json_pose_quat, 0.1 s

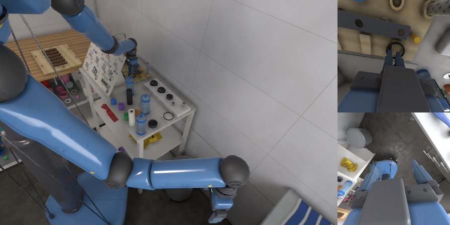R 591 -299 270, 0 0 -100, 0 -100 0, 94. L 230 711 52, -3 -2 -100, 60 -80 0, 11. Base. Camera 372 -525 931, 10 69 -72, 99 -4 11
{"right": {"position": [0.591, -0.299, 0.270], "rotation": [0.000, 1.000, 0.000, 0.000], "gripper": 0.094}, "left": {"position": [0.230, 0.711, 0.052], "rotation": [0.004, 0.949, 0.316, -0.019], "gripper": 0.011}, "base": [0.000, 0.000, 0.000]}

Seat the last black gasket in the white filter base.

{"right": {"position": [0.591, -0.300, 0.270]}, "left": {"position": [0.231, 0.710, 0.049]}}
